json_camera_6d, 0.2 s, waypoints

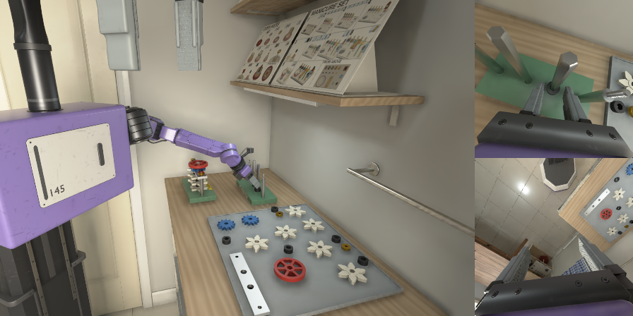R -78 -103 289, -1 95 30, 39 -27 88, 94. L 80 116 1294, 57 65 51, 44 28 -85, 39. Base. Camera 572, 1 -95 -30
{"right": {"position": [-0.078, -0.103, 0.289], "rotation": [-0.919, -0.130, 0.371, 0.393, -0.275, 0.877], "gripper": 0.094}, "left": {"position": [0.080, 0.116, 1.294], "rotation": [0.696, -0.707, 0.125, 0.439, 0.281, -0.854], "gripper": 0.039}, "base": [0.000, 0.000, 0.000]}

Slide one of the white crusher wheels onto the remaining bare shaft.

{"right": {"position": [-0.079, -0.103, 0.288], "rotation": [-0.920, -0.129, 0.371, 0.393, -0.276, 0.877], "gripper": 0.094}, "left": {"position": [0.044, 0.070, 1.257], "rotation": [0.699, -0.706, 0.119, 0.431, 0.282, -0.857], "gripper": 0.039}, "base": [0.000, 0.000, 0.000]}
